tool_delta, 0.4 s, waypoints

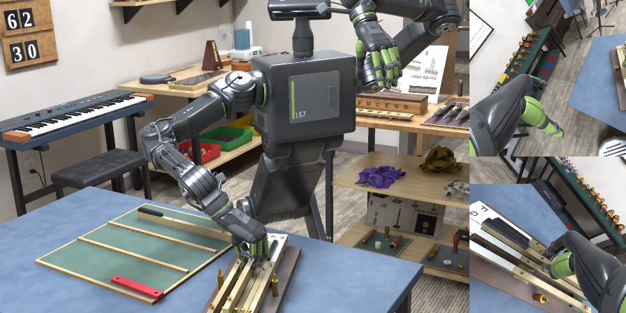R 2 673 1248, 1 100 0, 97 -1 -26, 8, tips 15 34 125, 21 56 126, 4 56 125, -10 40 66, -22 39 59. L 313 305 1448, 0 100 0, -31 0 95, 96, tips 15 12 123, 21 -106 124, 4 -106 125, -13 -107 122, -28 -104 102. Base. Camera 1556, -2 32 95, 100 5 0

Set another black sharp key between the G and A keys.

R501501496500499500492t501515495i500493497m500495497r500500500l500500500 L500500500500500500500 B500500500
